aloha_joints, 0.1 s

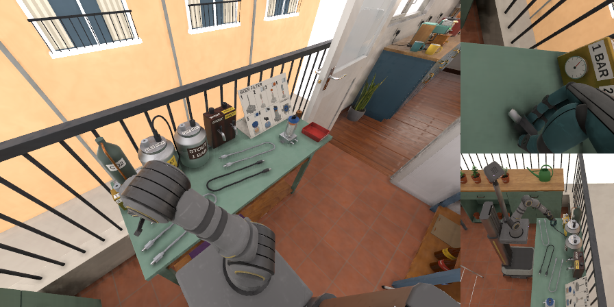R joints -41 36 -13 114 -31 10 30, 442 178 777, -12 -32 -94, 87 43 -25, 16, tips 13 21 104, 18 51 106, 3 49 105. Torso joints 518. Base. Camera 3 111 1491, 54 -42 -73, -61 -79 0
[-0.716, 0.630, -0.221, 1.988, -0.548, 0.183, 0.523, 0.20, 0.013, 0.021, 0.104, 0.018, 0.051, 0.106, 0.003, 0.049, 0.105, 0.518, 0.000, 0.000, 0.000]

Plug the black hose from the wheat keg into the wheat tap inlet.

[-0.716, 0.627, -0.220, 1.988, -0.547, 0.185, 0.523, 0.01, 0.014, 0.033, 0.102, 0.017, 0.044, 0.104, 0.003, 0.048, 0.104, 0.518, 0.000, 0.000, 0.000]
